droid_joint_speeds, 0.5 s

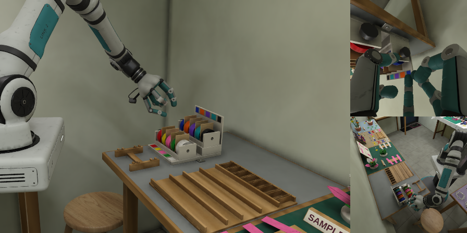R joints -59 32 100 -64 55 93, 527 416 127, 73 -22 -65, 69 24 69, 28, tips 0 -41 147, 26 -8 109, 8 10 146, -8 10 147, -26 -9 108. Torso joints 593. Base. Camera 300 -808 448, 19 94 -28, 98 -18 4

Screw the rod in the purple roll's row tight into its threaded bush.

[-0.01, -0.21, -0.28, 0.87, 0.28, -1.00, 0.82, 0.000, 0.000, 0.000, 0.000, 0.000, 0.000, 0.000, 0.000, 0.000, 0.000, 0.000, 0.000, 0.000, 0.000, 0.000, 0.000, 0.000, 0.000, 0.000]
